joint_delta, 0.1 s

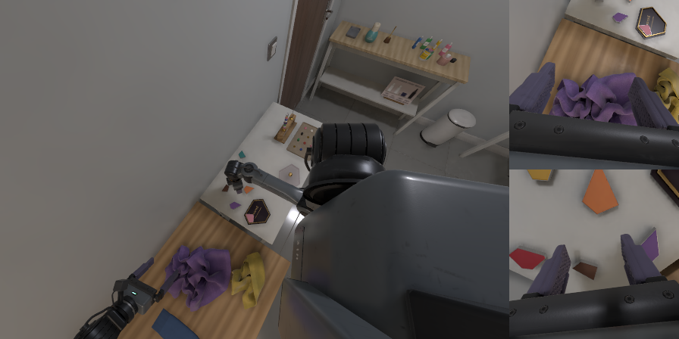R joints -13 -3 23 96 -19 -82 -33, 322 -352 68, 0 1 -100, -48 88 1, 65. L joints 67 37 -92 83 -47 23 -145, 481 65 266, -15 -69 -71, -98 18 3, 94. Torso joints 630. Base. Camera 171 -60 961, 8 -41 -91, -98 -18 0

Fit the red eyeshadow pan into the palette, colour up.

R581546543401453509436500 L500499500499500501500500 B500500500
